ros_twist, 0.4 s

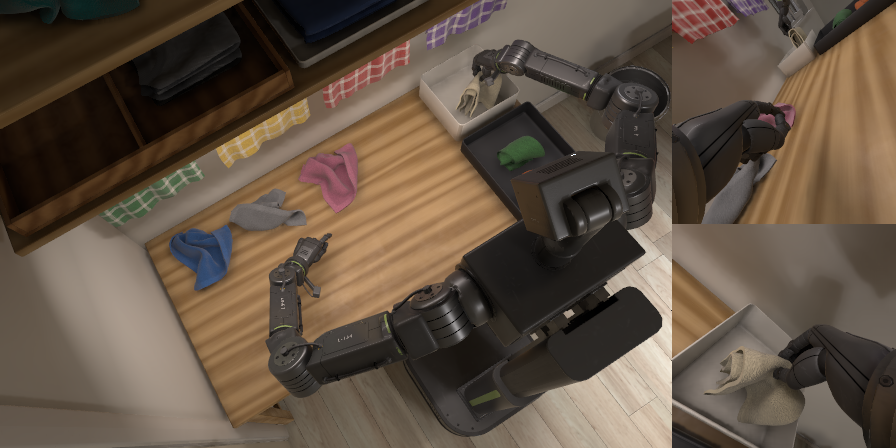R 622 -347 970, 0 0 -100, 100 0 0, 2, tips 12 35 104, 19 48 106, 4 49 107, -11 41 103, -23 41 92. L 450 312 882, 18 -25 -95, -54 78 -31, 0, tips 28 -66 79, 24 -92 102, 4 -33 54, -9 -31 49, -19 -31 46. Base. Camera -49 398 2288, 36 -11 -93, -51 -85 -10

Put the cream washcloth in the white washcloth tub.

right_twist: {linear: {x: -0.015, y: 0.061, z: 0.000}, angular: {x: 0.00, y: 0.00, z: 0.00}}
right_gripper: {position: 0.000}
right_thumb: {thumb_x: 0.000, thumb_y: 0.000, thumb_z: 0.000}
right_index: {index_x: 0.000, index_y: 0.000, index_z: 0.000}
right_middle: {middle_x: 0.000, middle_y: 0.000, middle_z: 0.000}
right_ring: {ring_x: 0.000, ring_y: 0.000, ring_z: 0.000}
right_little: {little_x: 0.000, little_y: 0.000, little_z: 0.000}
left_twist: {linear: {x: 0.000, y: -0.001, z: 0.001}, angular: {x: 0.00, y: 0.00, z: 0.00}}
left_gripper: {position: 0.000}
left_thumb: {thumb_x: 0.000, thumb_y: 0.000, thumb_z: 0.000}
left_index: {index_x: 0.000, index_y: 0.000, index_z: 0.000}
left_middle: {middle_x: 0.000, middle_y: 0.000, middle_z: 0.000}
left_ring: {ring_x: 0.000, ring_y: 0.000, ring_z: 0.000}
left_little: {little_x: 0.000, little_y: 0.000, little_z: 0.000}
cmd_vel: {linear: {x: 0.014, y: -0.067}, angular: {z: 0.003}}
